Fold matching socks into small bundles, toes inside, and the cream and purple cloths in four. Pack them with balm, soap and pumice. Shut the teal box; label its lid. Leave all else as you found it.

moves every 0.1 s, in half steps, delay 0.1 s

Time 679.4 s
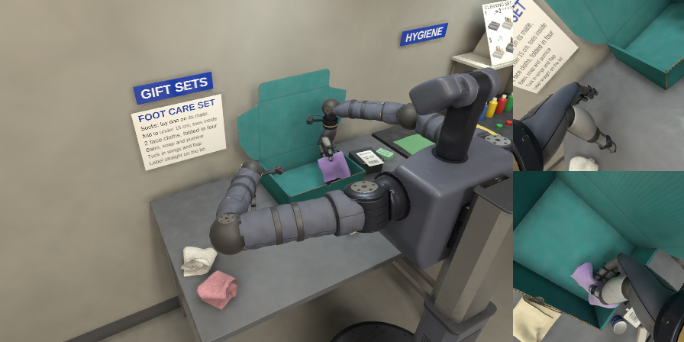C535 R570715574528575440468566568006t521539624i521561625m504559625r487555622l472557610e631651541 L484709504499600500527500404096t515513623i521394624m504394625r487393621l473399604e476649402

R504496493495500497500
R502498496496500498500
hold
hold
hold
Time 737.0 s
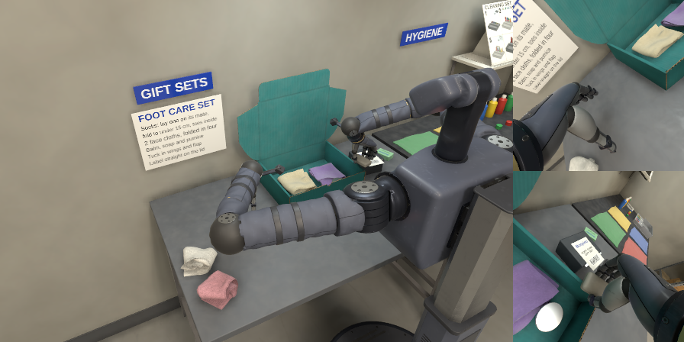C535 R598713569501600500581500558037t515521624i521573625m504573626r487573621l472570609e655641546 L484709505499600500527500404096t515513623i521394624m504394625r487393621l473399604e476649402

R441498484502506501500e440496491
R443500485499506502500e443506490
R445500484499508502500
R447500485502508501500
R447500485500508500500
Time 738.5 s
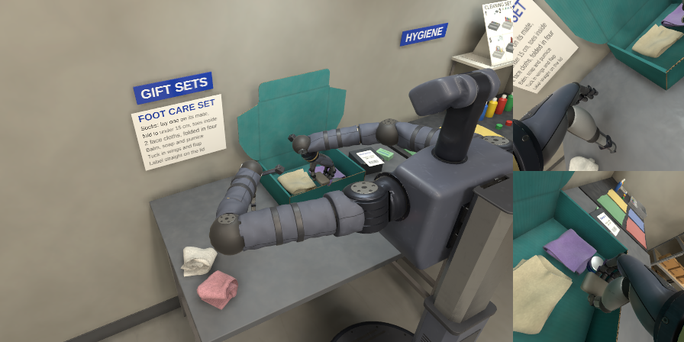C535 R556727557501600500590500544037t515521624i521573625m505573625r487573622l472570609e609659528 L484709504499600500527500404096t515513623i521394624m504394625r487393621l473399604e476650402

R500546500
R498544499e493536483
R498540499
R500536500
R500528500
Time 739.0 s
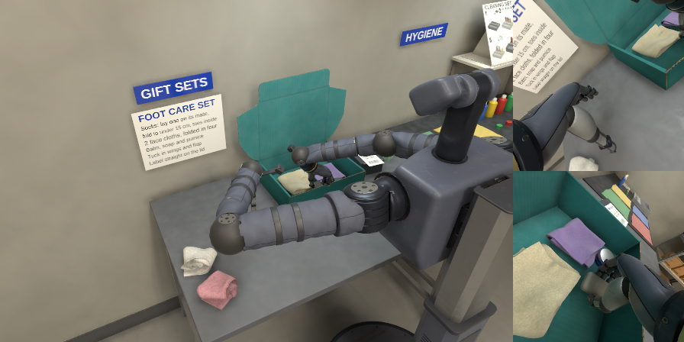C535 R556739557501600500590499544037t515521624i521573625m505573625r487573622l472570609e606667523 L484709504499600500527500404096t515513623i521394624m504394625r487393621l473399604e476650402

R498524504
R498518508
R496514507
R497510510
hold
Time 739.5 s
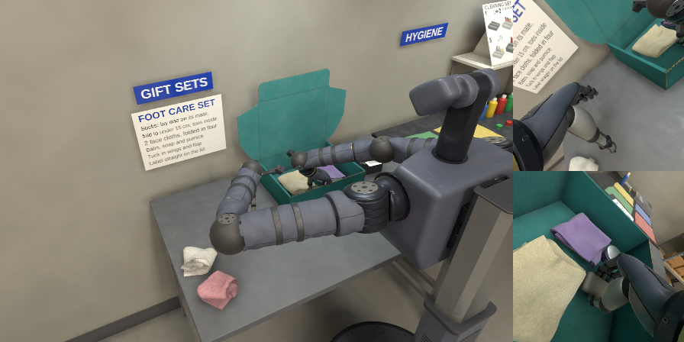C535 R555744558501600500590500544037t515521624i521573625m505573625r487573622l472570609e603670519 L484709504499600500527500404096t515513623i521394624m504394625r487393621l473399604e476650402

hold
hold
hold
hold
R500502500500502500500t501510498i500494499m500497499r500499500
Rt500501500i500500501m500499500r500499500
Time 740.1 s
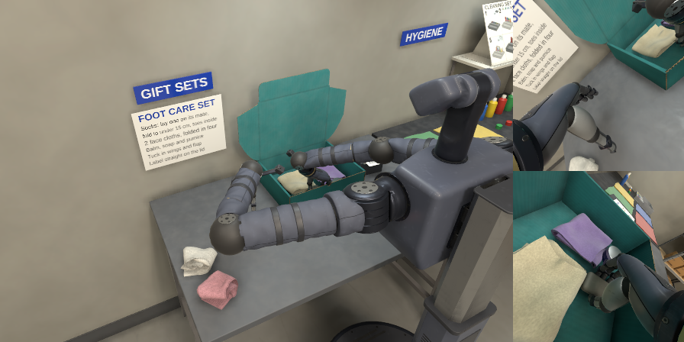C535 R555745559500600500590500544037t514521624i521573625m505573625r487573622l472570609e602671518 L484709504499600500527500404096t515513623i521394624m504394625r487393621l473399604e476650402

Rt500499500i500502500m500502500r500502500l500502500
Rt500498500i500503500m500503500r500503500l500503500
Rt500498500l500503500
R500500500
Rt500496500i500504500m500503500r500504500l500508500
Rl500508500
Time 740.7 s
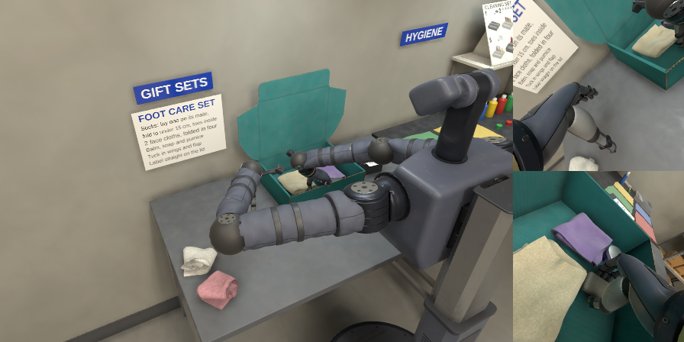C535 R555745559500600500590500543044t514518624i521576626m504577625r487577622l472574609e602671517 L484709504499600500527500404096t515513623i521394624m504394625r487393621l473399604e476650402

Rl500507500
hold
Rt501496500i500503499m500503500r501503500l500504500
hold
Ri500502500
Rr500501500
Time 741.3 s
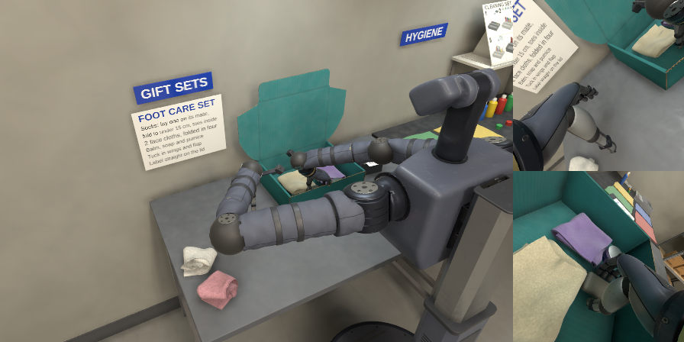C535 R555745559500600500590500543054t515512624i521582625m504581625r488582622l472585609e601671517 L484709504499600500527500404096t515513623i521394624m504394625r487393621l473399604e476650402

hold
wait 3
R501492498
R501484498m500501500
R502476501
R503472499i500501500r500501500
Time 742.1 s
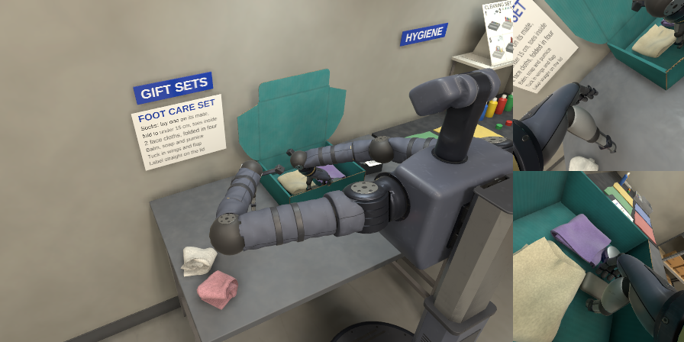C535 R555743559500600500590500543056t515511624i521582626m504582625r488583622l472585609e602670519 L484709504499600500527500404096t515513623i521394624m504394625r487393621l473399604e476650402

R503466499
R503462499t500499500l500501500
R504458500
R506452501i500501500m500501500r500501500
R511448505499498502500t500499500
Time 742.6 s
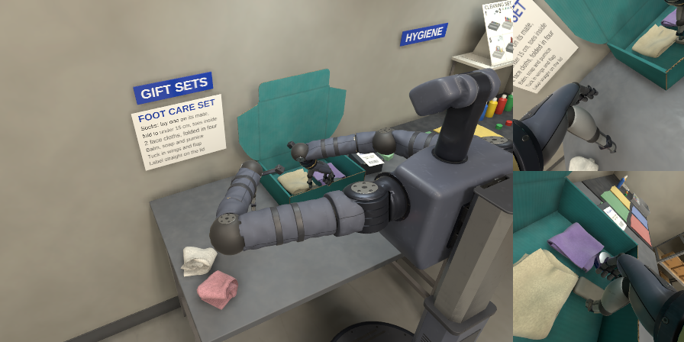C535 R556733559500600500590500543057t515511624i521583626m504583625r488584622l472586609e606665525 L484709504499600500527500404096t515513623i521394624m504394625r487393621l473399604e476650402

R518442509498494504500t500498500i500502500m500502500r500502500l500501500
R531440515498494504500i500501500
R540442522498494504500t500498500i500501500m500502500l500502500
R545456526496492503500i500501500e553460537
R545474526497494501500r500501500e549458528
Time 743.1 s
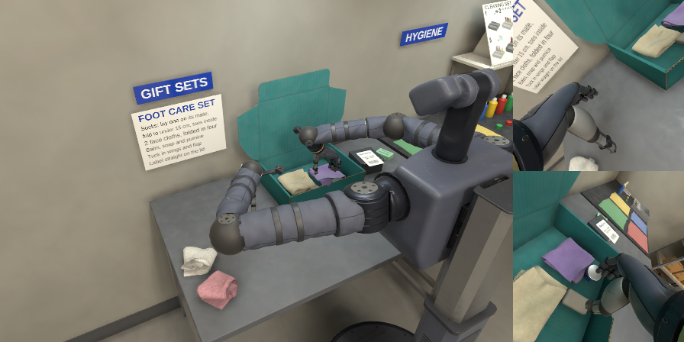C535 R562717562497600500588502547061t515509624i521585626m504585625r488585622l472588609e618655535 L484709504500600500527500404096t515513623i521394624m504394625r487393621l473399604e476650402

R546488529497494501500e544456524
R547494532t500499500i500501500m500501500r500501500e546466520
R550494534500496500500r500501500
R551494536499494502500t500499500i500501500r500501500l500501500
R555498538t500499500
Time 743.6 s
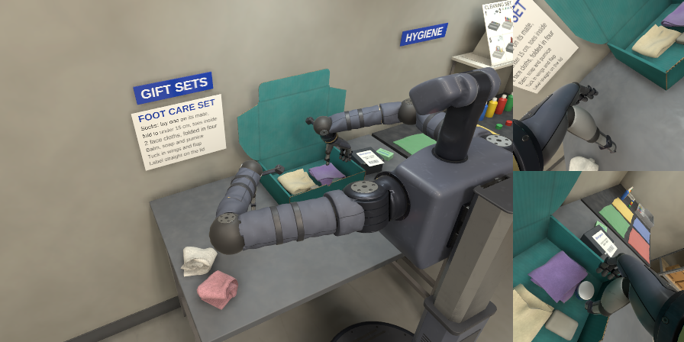C535 R575713570496600498585504552063t515508624i521586626m504586625r488586622l472589609e631646542 L484709504499600500527500404096t515513623i521394624m504394625r487393621l473399604e476649402

R556498541500496500500t500499500i500501500m500501501r500501500
R555496542500494500500t500499500
R556496545499494502500t500499500i500501500m500501500r500501500l500501500
R558496546499496502500t500499500i500501500m500501500r500501500
R559498547499496502500t500498500i500501500r500501500
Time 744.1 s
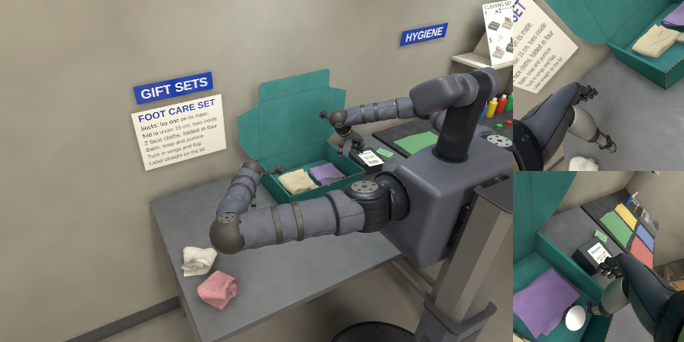C535 R591712582495600497583506556065t515507624i521587626m504587626r488588622l472589609e646644545 L484709504499600500527500404096t515513623i521394624m504394625r487393621l473399604e476649402

R559498547500496500500t500499500l500501500
R559498547500496500500t500499500i500501500m500501500r500501500
R559498549500496500500t500499500
R559498549499496502500i500502500m500501500r500501500l500501499
R557498548499494502500t500499500m500501500r500501500
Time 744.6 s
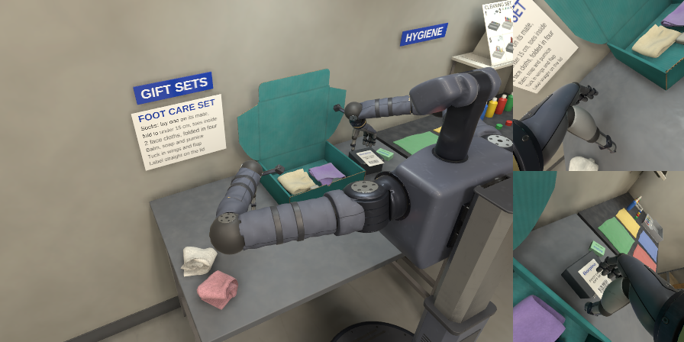C535 R607712595495600496580507559068t515505624i521588626m504588625r487589622l472590609e659642546 L484709504499600500527500404096t515513623i521394624m504394625r487393621l473399604e476649402

R558500546500494500500t500499500m500501500r500501500
R556500545500496500500t500499500r500501500
R554498544499496502500t500499500m500501500r500501500l499504499
R552500543499496502500t500499500
R551502541500496500500
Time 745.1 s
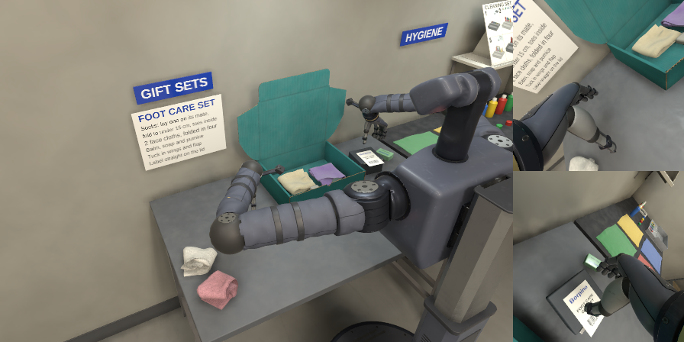C535 R623712608494600494577509563070t515504624i521590626m504589625r487590622l473588609e668643546 L484709504499600500527500404096t515513623i521394624m504394625r487393621l473399604e476649402

R553508542500496500500l500502499
R554516544500496500500
R554528544501496503500
R552538543501496503500
R545546535500496500500
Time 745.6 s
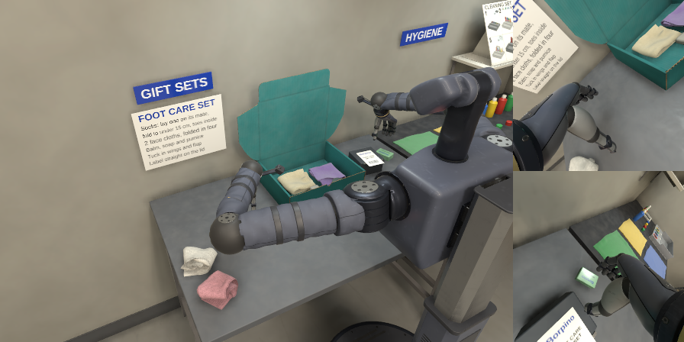C535 R637715620493600493574510566071t515504624i521590626m504590625r487590622l473589609e672646545 L484709504499600500527500404096t515513623i521394624m504394625r487393621l473399604e476649402

R533548527500496500500
R519548516
R508548506502498501500
R504546502
R502546501
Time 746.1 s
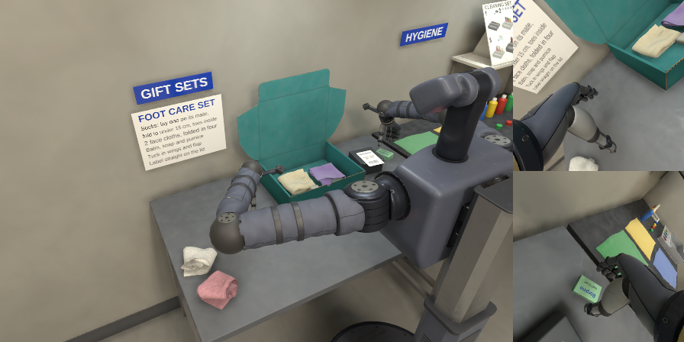C535 R645729627492599492572511568071t515504624i521590626m504590625r487590622l473589609e669654545 L484709505499600500527500404096t515513623i521394624m504394625r487393621l473399604e476649402

R500544500
R500542500
R501536503
R500532500
R500526500
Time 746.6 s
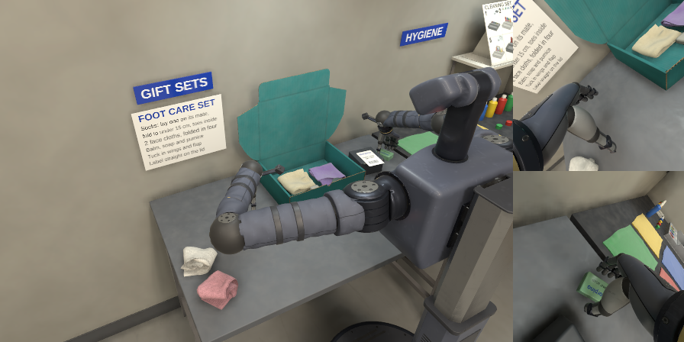C535 R646741627492599493572511569071t515504624i521590626m504590625r487590622l473589609e664661544 L484709505499600500527500404096t515513623i521394624m504394625r487393621l473399604e476649402

R500520500
R500510500
hold
hold
Rt500505500i500496500m500495500r500495500l499498500
hold
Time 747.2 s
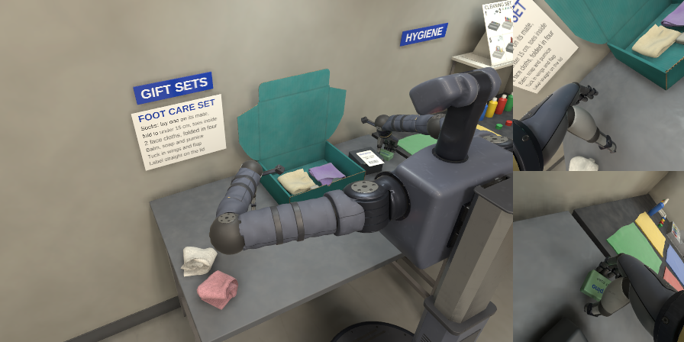C535 R646745627492599493572510569071t515504624i521590626m504590625r487590622l473589609e662664544 L484709504499600500527500404096t515513623i521394624m504394625r487393621l473399604e476649402

Rt500505500i500496500
Rt500503500i500499500m500499500r500498500
Rt500510500i500495500m500498500
Rt501517499i499491500m500496500
Rm500495500r500494500l499497499
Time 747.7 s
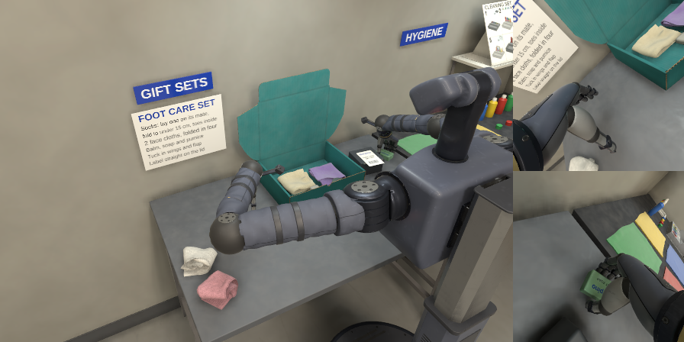C535 R646745627492599493572510569059t515511624i521585626m504585625r487585622l473584611e662664544 L484709504499600500527500404096t515513623i521394624m504394625r487393621l473399604e476649402

Rt501517497i500489499m500492499r500491500l499494499
Rt499495500i500498500m500497500r500495500l499498499
Rt499493501i500497500m500497500l500502499
Rt500505500i500497500m500499500l500498499
Rt501515498i500493499m500497499r500498499
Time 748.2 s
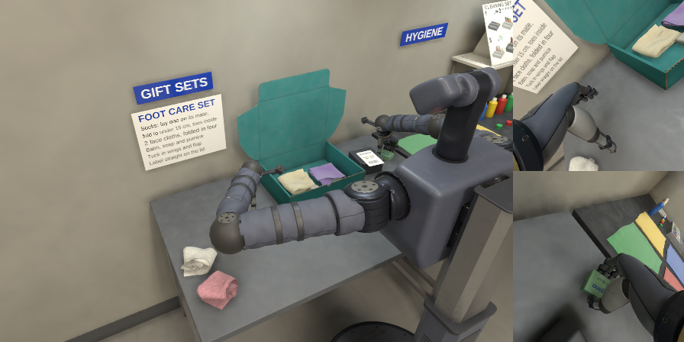C535 R646745627492599493572510569048t515517624i521579626m504579625r487579622l472581610e662664544 L484709504499600500527500404096t515513623i521394624m504394625r487393621l473399604e476649402

Rt502523495i500490498m500496499r500497499
Rt501519496m500495499
Rt501520496i500487498m500493499l500498500
Rt500519496
hold
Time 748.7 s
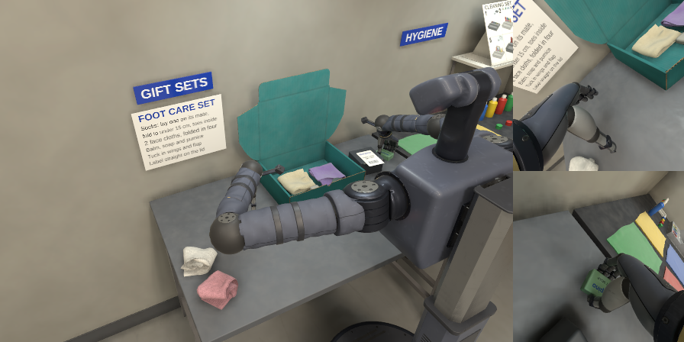C535 R646745627492599493572510569043t516520624i521578625m504578625r487578621l472576609e662664544 L484709505499600500527500404096t515513623i521394624m504394625r487393621l473399604e476649402

Rl500498500
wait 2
R500492500
R500484500
R501478498
R501476498
R500472500
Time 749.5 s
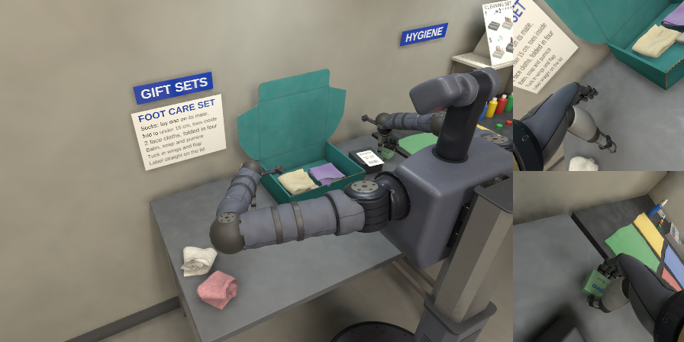C535 R646742627492599493572510569043t516520624i521578625m504578625r487578621l472576609e664662544 L484709505499600500527500404096t515513623i521394624m504394625r487393621l473399604e476649402

R500468500
R499466497498500499500
R499464497
R499462497
R499460497
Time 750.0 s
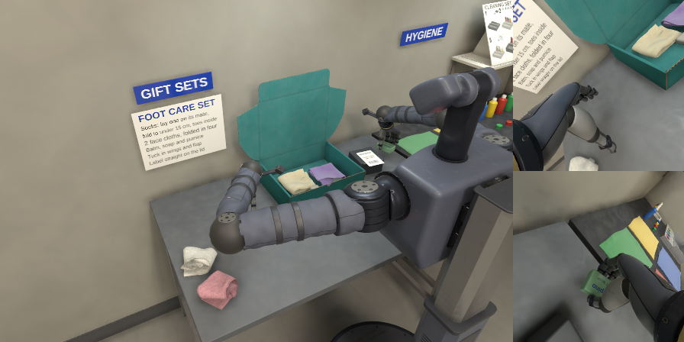C535 R646733627493599493572510568043t516520624i521578625m504578625r487578621l472576609e667657545 L484709505499600500527500404096t515513623i521394624m504394625r487393621l473399604e476649402

R495460496
R495460493500496500500t499520495l501499500
R486458484500492500500
R478456476500490500500
R469454467500490500500
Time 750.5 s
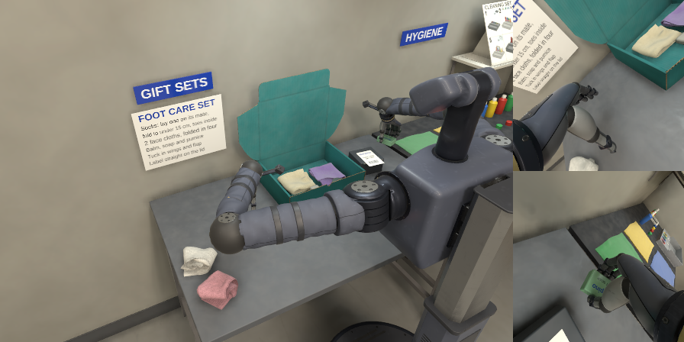C535 R643721624493599493569510571043t515520624i521578625m504578625r487578621l473576609e673650545 L484709505499600500527500404096t515513623i521394624m504394625r487393621l473399604e476649402

R461458461499490502500
R457466457497490501500
R457474457498490499500
R455482460500488500500
R458492464500486500500
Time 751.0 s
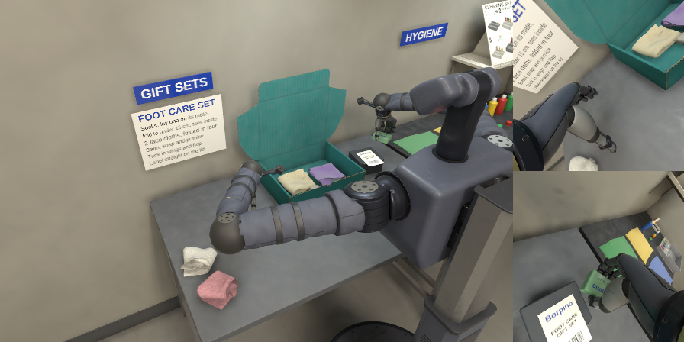C535 R632712613494599492562510578043t515520624i521578625m504578625r487578621l473576609e678643544 L484709504499600500527500404096t515513623i521394624m504394625r487393621l473399604e476649402

R457498466497484501500
R457500466497482501500
R455498465500482500500
R455498465500484500500
R455500465500484500500e488488501
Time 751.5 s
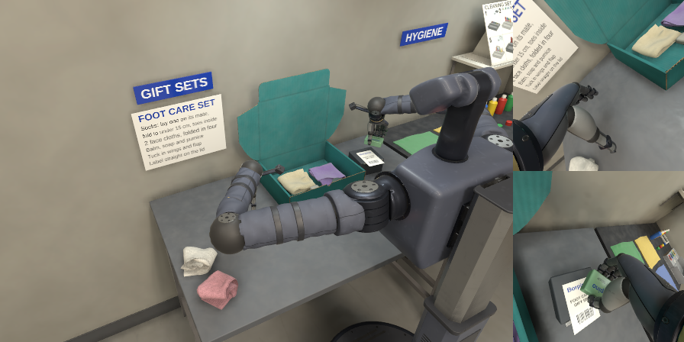C535 R620711603495599491549510587043t515520624i521578625m504578625r487578621l473576609e678642544 L484709505499600500527500404096t515513623i521394624m504394625r487393621l473399604e476649402

R453500464500482500500e486488502
R452498466500482500500e485500504
R450498465499482502500e482502505
R451502463497482501500e480500504
R451500463498482499500e476498504
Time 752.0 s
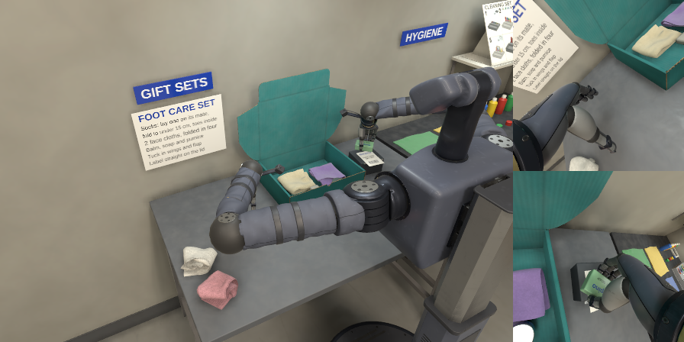C535 R607712593496599490533511594043t515520624i521578625m504578625r487578621l473576609e674641545 L484709504499600500527500404096t515513623i521394624m504394625r487393621l473399604e476649402

R449498464500482500500e476498504
R449498464500484500500e474496503
R449500464500484500500
R451500467500484500500
R469498481499490502500
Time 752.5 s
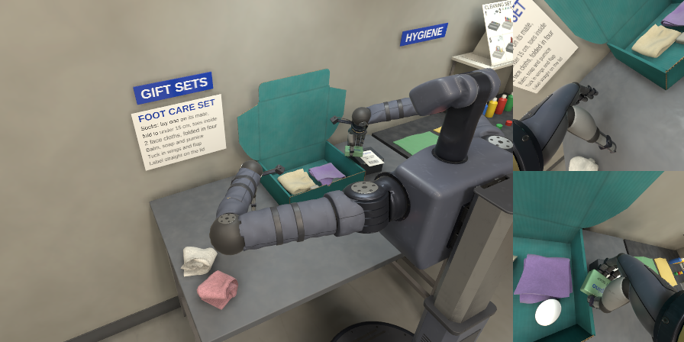C535 R592712583499599489518511598043t515520624i521578625m504578625r487578621l473576609e666640546 L484709504499600500527500404096t515513623i521394624m504394625r487393621l473399604e476650402

hold
R500498500500500500500
hold
R497500496500498500500
R478500485500492500500
